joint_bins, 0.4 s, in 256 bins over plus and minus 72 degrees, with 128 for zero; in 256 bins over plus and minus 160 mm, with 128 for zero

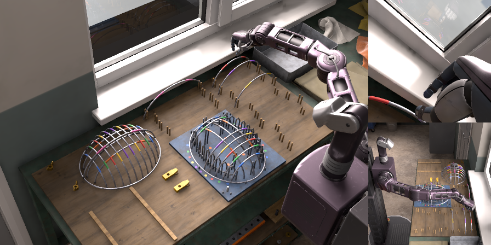R joints 106 39 -117 53 91 -39 27, 712 -317 156, 18 -1 -98, 98 -11 18, 6, tips 12 26 104, 13 53 105, 6 37 62, -8 34 55, -18 33 50. Torso joints 613. Base. Camera -252 757 1269, 52 -45 -73, -63 -78 3

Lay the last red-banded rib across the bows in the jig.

123 127 132 119 133 128 119 18 128 128 128 128 128 128 128 128 128 128 128 128 128 128 128 128 128 128 128
